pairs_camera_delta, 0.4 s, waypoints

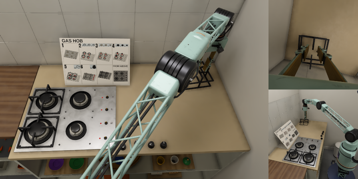R 418 -136 1224, -3 62 79, -98 13 -14, 42. Camera 1005, 3 -61 -79

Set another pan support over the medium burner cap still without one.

position x=-1 y=+16 z=+20 rotation rx=+0.0 ry=+0.0 rz=+0.0 grip=-40
